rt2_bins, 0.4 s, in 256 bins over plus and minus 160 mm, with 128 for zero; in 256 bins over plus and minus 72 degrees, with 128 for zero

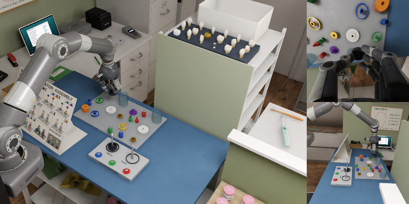R 781 -24 131, 12 -3 -99, 35 94 1, 22, tips 0 -20 175, 30 17 177, 0 25 179, -30 17 177. Base. Camera -502 -842 1274, 71 31 -63, 44 -90 4

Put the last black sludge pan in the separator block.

0 73 76 139 129 128 133 245 128 128 128 128 128 128 128 128 128 128 128 128 128 128 128
